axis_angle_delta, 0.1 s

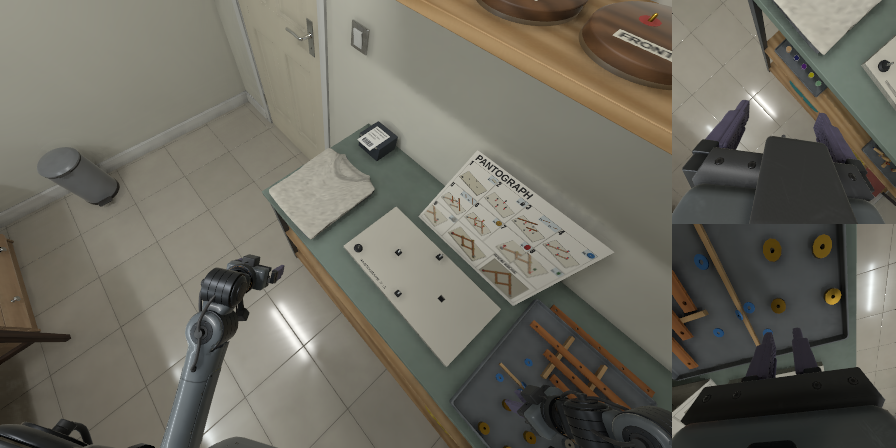R 197 -460 98, 0 0 -100, -72 69 0, 26. L 369 260 163, 47 2 -88, 1 -100 -2, 94. Base. Camera 220 14 864, 42 10 -90, 23 -97 0

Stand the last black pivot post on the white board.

right position: -3.0 -4.4 0.0; rotation: 0.00 0.00 -1.00 0.5
left position: 0.0 0.0 0.0; rotation: 0.86 -0.04 0.51 0.1
base: 0.0 0.0 0.0
